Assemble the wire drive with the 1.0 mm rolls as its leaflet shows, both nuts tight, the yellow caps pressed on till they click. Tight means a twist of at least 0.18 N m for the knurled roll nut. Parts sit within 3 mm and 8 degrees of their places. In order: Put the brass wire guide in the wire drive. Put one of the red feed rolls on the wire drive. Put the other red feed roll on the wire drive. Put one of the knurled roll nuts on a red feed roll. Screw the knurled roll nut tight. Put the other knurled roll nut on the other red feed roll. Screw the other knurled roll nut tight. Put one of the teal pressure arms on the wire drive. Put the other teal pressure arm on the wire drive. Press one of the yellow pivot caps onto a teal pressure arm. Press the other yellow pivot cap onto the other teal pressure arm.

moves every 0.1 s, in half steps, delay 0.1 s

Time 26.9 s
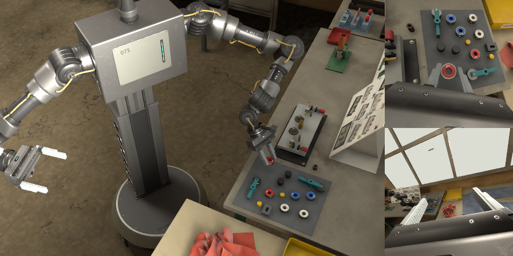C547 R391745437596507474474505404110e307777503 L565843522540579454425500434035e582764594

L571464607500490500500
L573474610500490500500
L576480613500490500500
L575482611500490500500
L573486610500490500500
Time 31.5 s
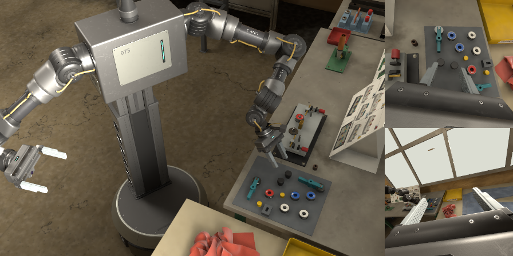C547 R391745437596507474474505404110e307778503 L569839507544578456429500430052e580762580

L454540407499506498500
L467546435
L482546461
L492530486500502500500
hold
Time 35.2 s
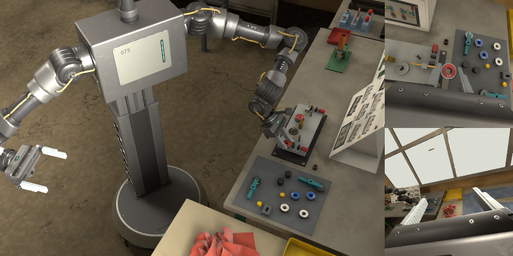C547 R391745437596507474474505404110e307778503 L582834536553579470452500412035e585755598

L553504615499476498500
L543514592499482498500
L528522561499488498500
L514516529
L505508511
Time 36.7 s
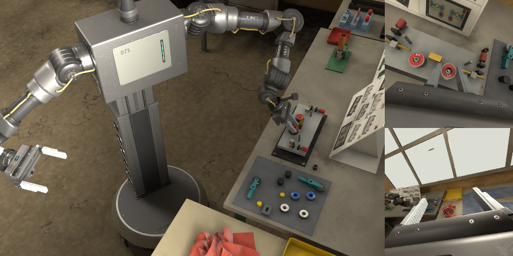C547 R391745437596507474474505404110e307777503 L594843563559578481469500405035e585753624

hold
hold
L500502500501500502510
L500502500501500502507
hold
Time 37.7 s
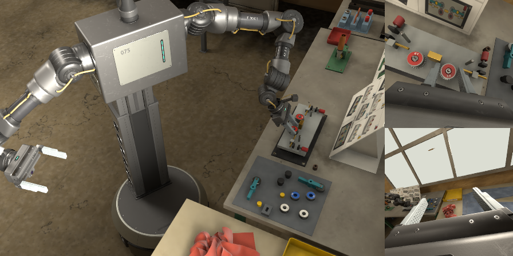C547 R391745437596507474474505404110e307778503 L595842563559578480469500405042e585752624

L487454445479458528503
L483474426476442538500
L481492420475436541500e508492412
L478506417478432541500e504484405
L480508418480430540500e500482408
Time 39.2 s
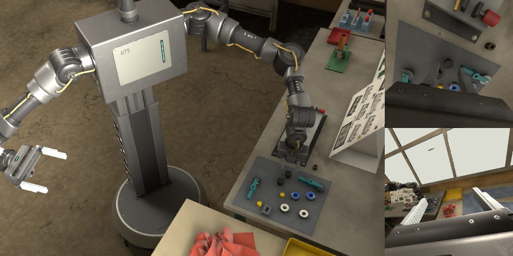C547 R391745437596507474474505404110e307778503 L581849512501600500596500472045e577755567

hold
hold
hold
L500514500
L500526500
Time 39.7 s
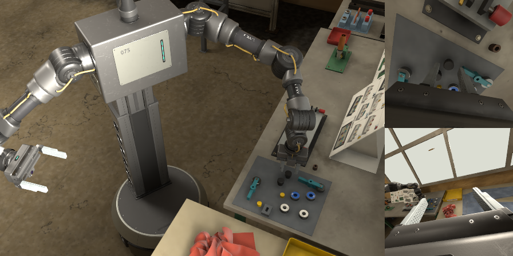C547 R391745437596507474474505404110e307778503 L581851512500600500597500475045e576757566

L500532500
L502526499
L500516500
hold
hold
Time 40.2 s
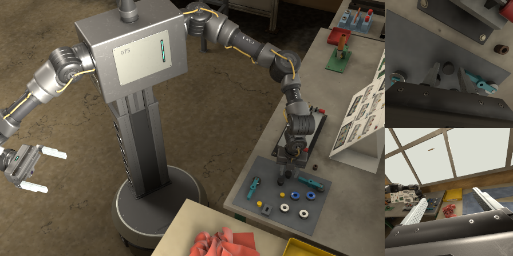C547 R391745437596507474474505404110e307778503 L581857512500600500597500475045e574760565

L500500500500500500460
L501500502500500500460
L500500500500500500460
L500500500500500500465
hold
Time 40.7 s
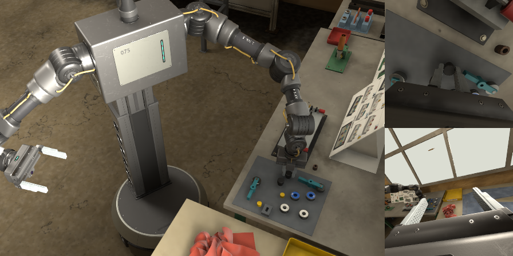C547 R391745437596507474474505404110e307778503 L581857512500600500597500475025e574760565

hold
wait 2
L501472502
L502444506500496500500
L509418526500482500500
L517410550500466500500e541442559
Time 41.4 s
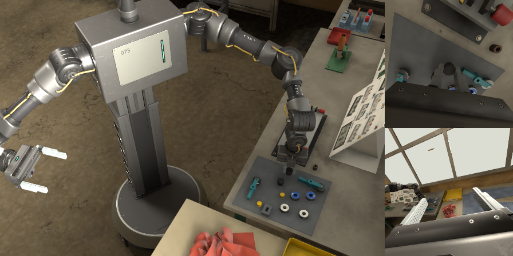C547 R391745437596507474474505404110e307778503 L581850512501600500597499477025e576757567

L526420580498448501500e548428582
L532436601500432503500e543436600
L535458616501422502500e535450608
L536472620501420502500e526468613
L536482620501420502500
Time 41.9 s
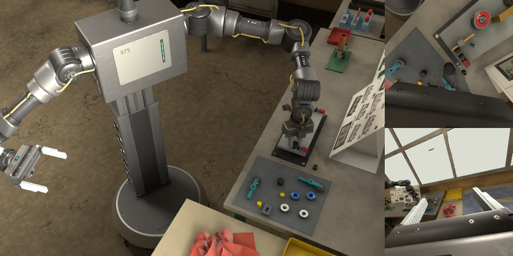C547 R391745437596507474474505404110e307777503 L589833538501600499593499536025e587741594

L536486620501420502500
L536488620501420502500
L538492619500420500500
L537498617500420500500
L536508613500424500500
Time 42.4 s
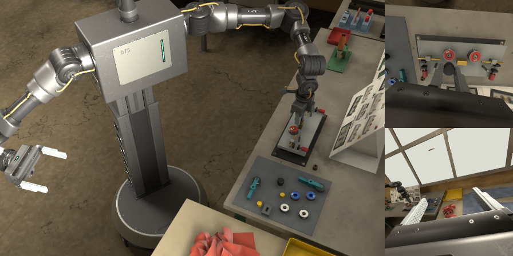C547 R391745437596507474474505404110e307777503 L598831568500600500549500587025e587739622

L527520587500442500500
L518530559500460500500
L509524526500480500500
hold
L500500500
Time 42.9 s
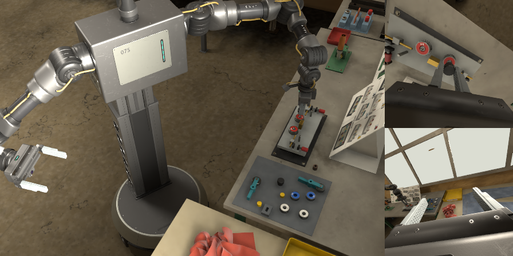C547 R391745437596507474474505404110e307777503 L603836581500600500519500598025e585739632

hold
hold
L500506500
L500512500
L500516500
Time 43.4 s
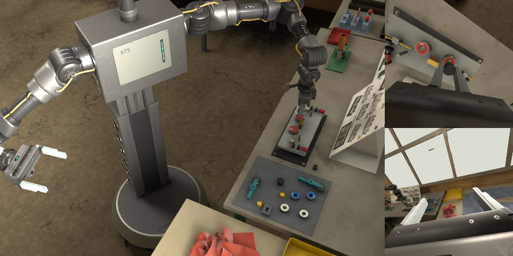C547 R391745437596507474474505404110e307777503 L602836581500600500519500598025e585739632

L500516500
L500516500
L500514500
L500508500
hold
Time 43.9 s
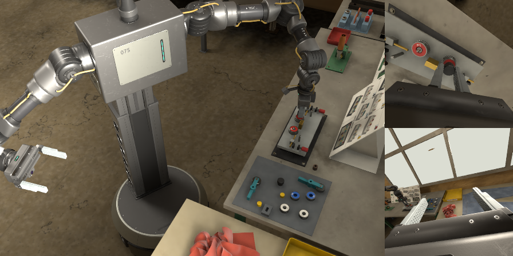C547 R391745437596507474474505404110e307777503 L603840581500600500519500598025e585741631

hold
L499502498500538500500
L499502498500576500500
L499502498500606500500
L499502498500620500500
L499502498500628500500
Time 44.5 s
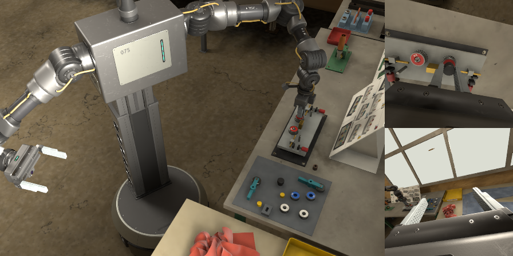C547 R391745437596507474474505404110e307777503 L603840581500600500566500575025e585741631

L499502498500628500500
L499502498500628500500e502492496
L499502498500630500500
L500502500500630500500
L500502500500628500500
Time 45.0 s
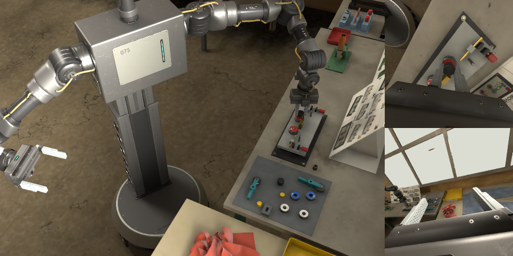C547 R391745437596507474474505404110e307778503 L602840581500600500597500474025e585740630

L500502500500630500500
L500502500500630500500
L500502500500628500500
L500502500500626500500e502494496
L500502500500626500500
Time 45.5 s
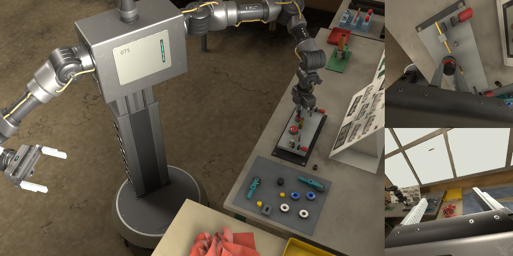C547 R391745437596507474474505404110e307777503 L602840581500600500520500402025e585739630

L500500500500630500500
L500500500500628500500
L500500500500628500500
L502500499500626500500
L502500499500628500500e502492496
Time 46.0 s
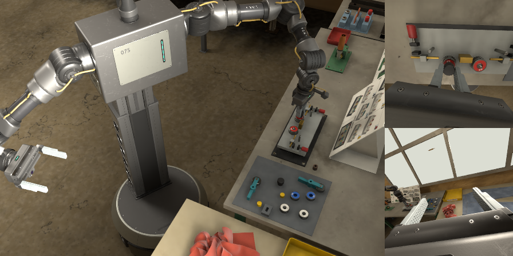C547 R391745437596507474474505404110e307778503 L602840581500600500429500430025e585739630

L502500499500628500500
L502500499500630500500
L500500497500628500500
L500500497500624500500
L499500498500606500500
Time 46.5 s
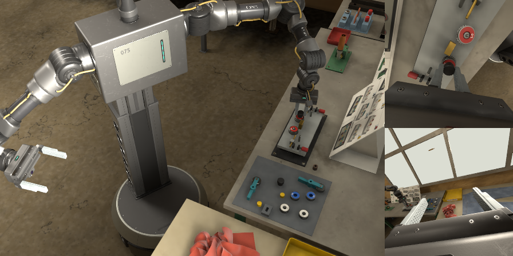C547 R391745437596507474474505404110e307778503 L602840581500600500405500532025e586738630

L499500498500580500510
L499500498500546500500
hold
hold
L500500500500494500500
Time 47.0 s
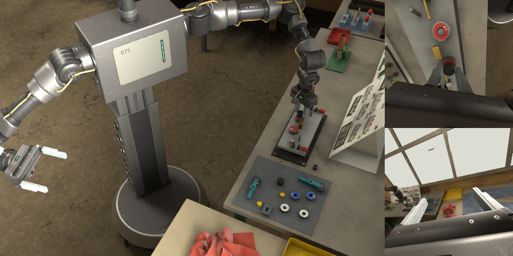C547 R391745437596507474474505404110e307778503 L602840581500600500440500580035e586738630

L500500500500464500500
L500500500500430500500e502498496
L498500501500402500500
L500498500500388500500
L498500501500382500500
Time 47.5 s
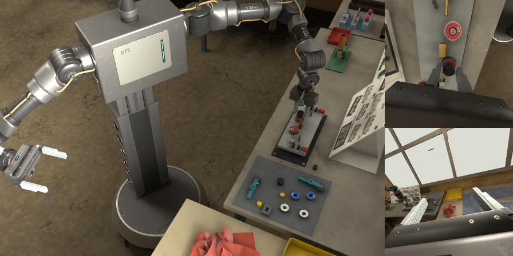C547 R391745437596507474474505404110e307778503 L602840581500600500409500541035e586738630

L500500500500378500500
L500500500500378500500
L500500500500380500500e502500496
L500500500500380500500
L500500500500380500500
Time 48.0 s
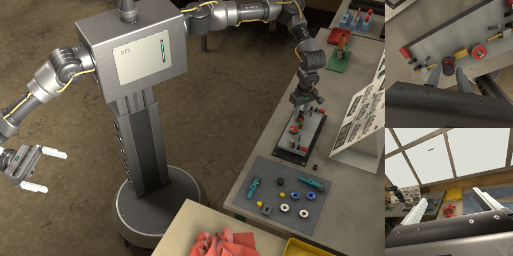C547 R391745437596507474474505404110e307778503 L602840581500600500419500441035e586738630

L500500503500380500500
L500500500500380500500
L500500500500380500500
L500500500500378500500
L500500500500378500500e502500496
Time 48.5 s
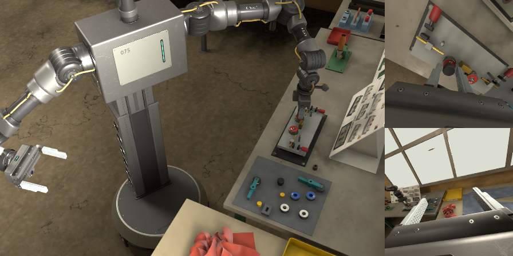C547 R391745437596507474474505404110e307778503 L602840581500600500509500400035e585740631

L500498500500380500500
L500498500500382500500
L498500501501380502500
L500500500500380500500
L500500500500380500500
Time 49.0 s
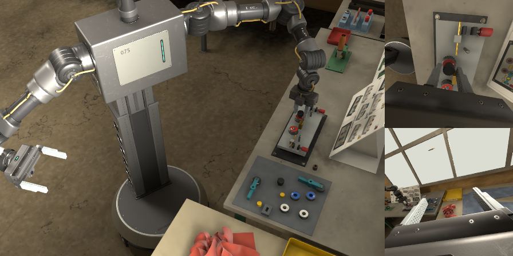C547 R391745437596507474474505404110e307778503 L602840581500600500591500458035e585740631

L500500500500380500500
L500500500500384500500e502496496
L500500500500402500500
L499500498500422500465
L500500500500456500500
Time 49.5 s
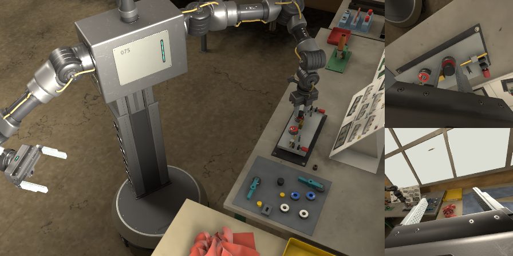C547 R391745437596507474474505404110e307778503 L602840581500600500590500544035e585740631

hold
hold
hold
hold
L499500498498534501500
L499500498498570501500
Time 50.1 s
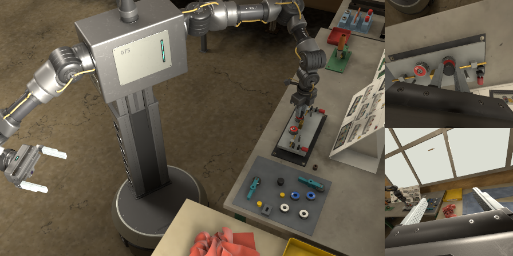C547 R391745437596507474474505404110e307778503 L602840581500600500581500559025e585740631

L499500498500600500500
L500500500500614500500
L500500500501620502500
L500500500501620502500
L500500500501620502500
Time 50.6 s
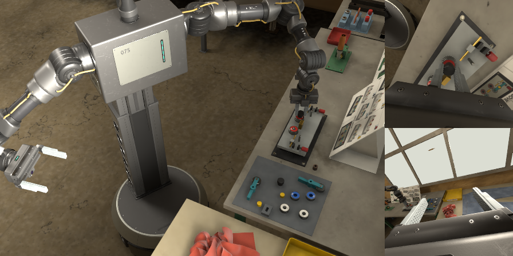C547 R391745437596507474474505404110e307778503 L602840581501600500599499483025e585740631

L500500500501620502500
L500500500501622502500e502492493
L500500500501620502500
L500500500501622502500
L500500500500620500500
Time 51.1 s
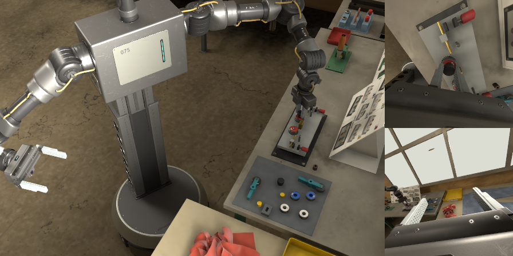C547 R391745437596507474474505404110e307777503 L602840581500600500525499403025e585739630

L500500500500620500500
L500500500500620500500
L500500500500620500500
L500500497500620500500e502494493
L500500497500620500500
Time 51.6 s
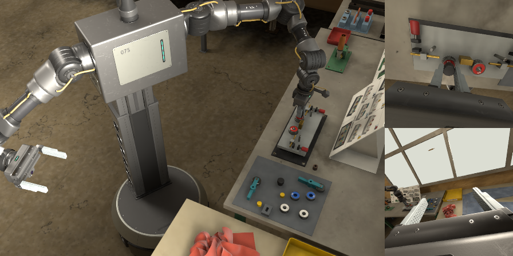C547 R391745437596507474474505404110e307777503 L602840581500600500437500422025e585739630

L500500497500622500500
L499500498500622500500
L499500498500620500500
L499500498500620500500
L499500498500618500500e502492496
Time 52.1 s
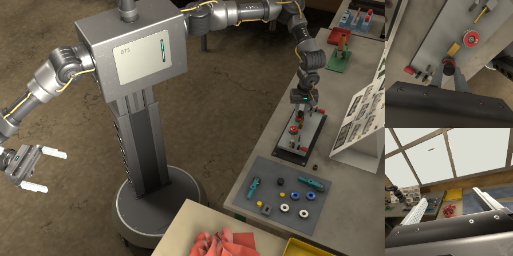C547 R391745437596507474474505404110e307777503 L602840581500600500401500515025e586738630

L499500498500600500500
L499500498500576500510
L499500498500544500500
hold
hold
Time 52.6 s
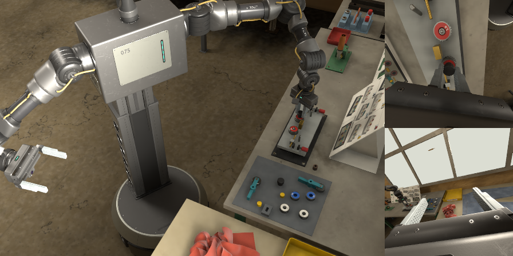C547 R391745437596507474474505404110e307778503 L602840581500600500440500580035e586737629

L500500500500494500500
L500500500500464500500
L500500500500430500500
L501500502500400500500
L500500500500386500500
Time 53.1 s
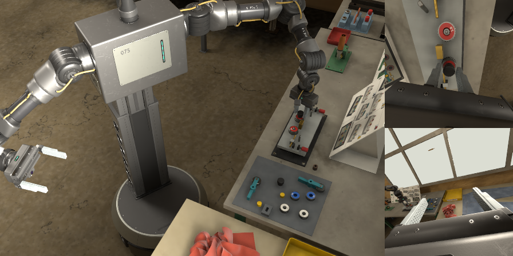C547 R391745437596507474474505404110e307778503 L602840581500600500418500557035e586738629

L500500500500378500500
L498500501500378500500
L500500500500376500500e500498503
L500500500500378500500
L500498500500376500500
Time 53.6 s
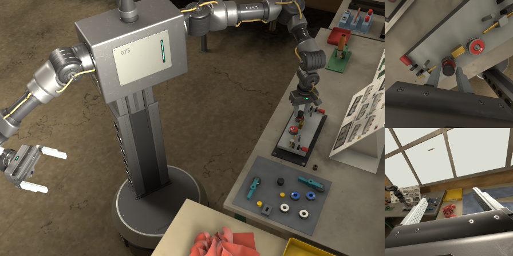C547 R391745437596507474474505404110e307778503 L602840581500600500406500467035e586739630

L498500501502376499500
L498500501502378499500
L500500500500378500500
L501500502500378500500e500498500
L502500499500376500500
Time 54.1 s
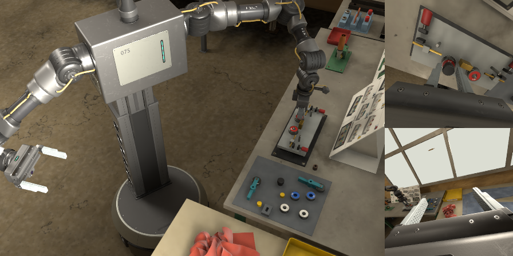C547 R391745437596507474474505404110e307778503 L602840581500600500494500400035e585739630

L500500500500378500500
L500500500500378500500
L500500500500376500500
L500500500500376500500
L500500500500378500500
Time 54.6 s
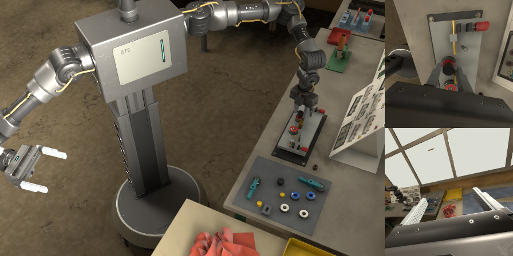C547 R391745437596507474474505404110e307777503 L602840581500600500585500447035e585740631

L500500500500378500500e502498496
L500500500500376500500
L499498498500378500500
L498498501500378500500
L498500501500380500500
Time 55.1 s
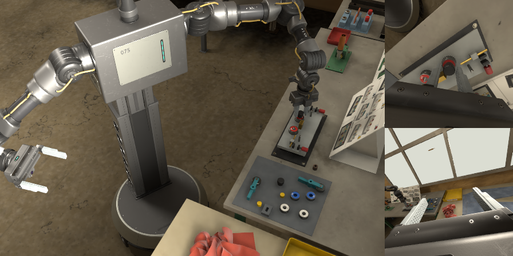C547 R391745437596507474474505404110e307777503 L602840581500600500588500547035e585741631

L501500502500398500500
L500500500500422500465
L500500500500456500500
hold
L499500498498498501500
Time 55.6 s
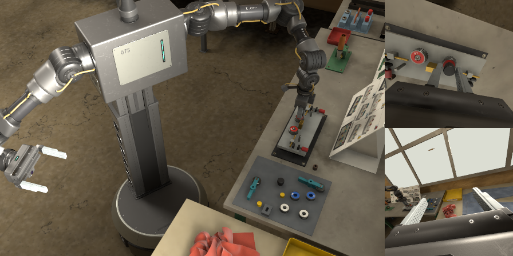C547 R391745437596507474474505404110e307777503 L602840581500600500539500592026e585741631

hold
hold
L499500498498536501493
L499500498498572501500
L499500498498602501500
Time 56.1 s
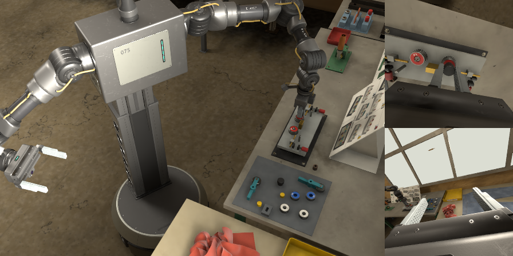C547 R391745437596507474474505404110e307777503 L602840581500600500552500585025e585741631

L499500498498614501504e502492499
L499500498498622501500
L499500498501622502500
L499500498501622502500
L499500498501624502500
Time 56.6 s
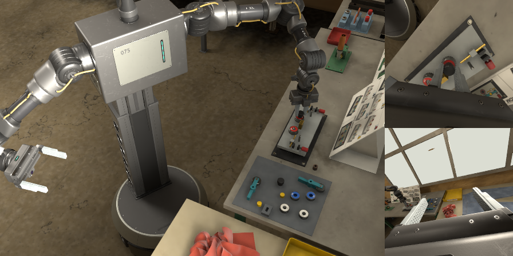C547 R391745437596507474474505404110e307778503 L602840581500600500600500503026e585740631

L499500498498624501500
L500500500498622501500
L500500500501622502500e502492493
L500500500500622500500
L499500498500622500500
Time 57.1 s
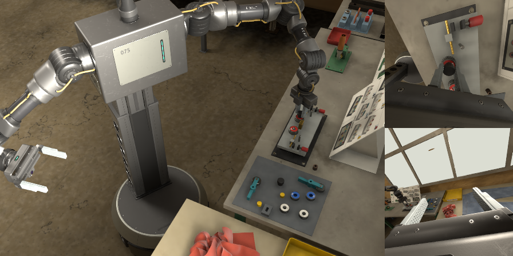C547 R391745437596507474474505404110e307777503 L602840581500600500541500409026e585739630

L499500498500624500500
L499500498500622500500
L499500498500624500500
L499500498500624500500
L499500498500624500500e502494496
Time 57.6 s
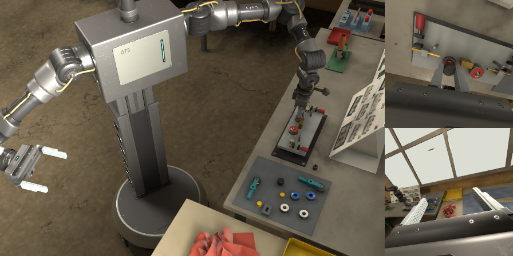C547 R391745437596507474474505404110e307777503 L602840581500600500440500420026e585739630

L499500498500622500500
L499500498500624500500
L499502498500622500500
L499502498500622500500
L499502498500624500500
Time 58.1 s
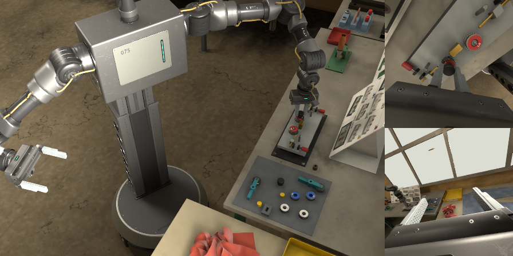C547 R391745437596507474474505404110e307778503 L602840581500600500400500503026e586738630

L499502498500620500500e502494493
L499502498500602500500
L499502498500578500510
L499500498500544500500
hold
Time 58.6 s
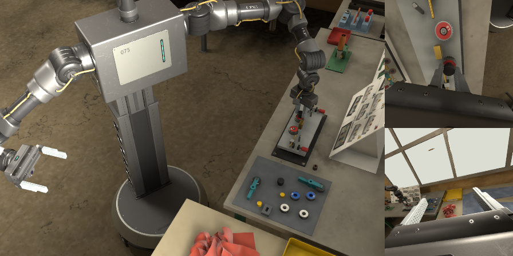C547 R391745437596507474474505404110e307777503 L602840581500600500439500579034e586737629

hold
L500500500500494500500
L501500502500464500500
L501500502500430500500
L500500500500400500500
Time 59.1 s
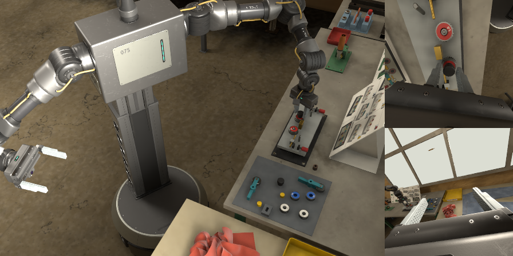C547 R391745437596507474474505404110e307777503 L602840581500600500428500569036e586737629

L500500500500386500500
L500500500500380500500
L500500500500378500500e500498503
L498500501500378500500
L500500500500378500500
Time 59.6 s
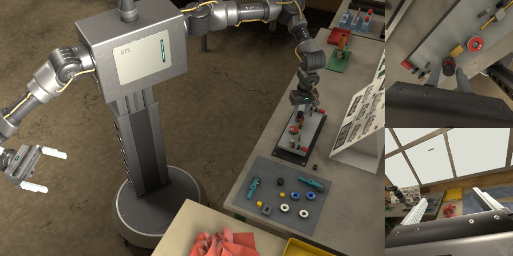C547 R391745437596507474474505404110e307778503 L602840581500600500406500467036e586738630

L500500500500378500500
L501500502500376500500
L500500500500376500500
L500500500500378500500
L500500500500376500500e502498496
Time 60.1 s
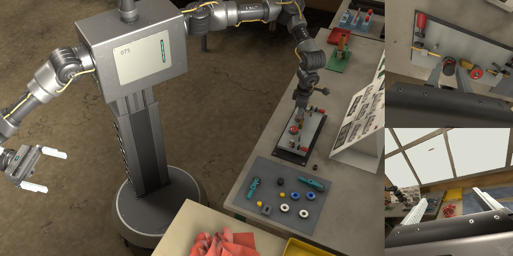C547 R391745437596507474474505404110e307778503 L602840581500600499483499401036e585740630

L500500500501378502500
L499498498500376500500
L498500501500376500500
L500500500500378500500
L501500502501378502500
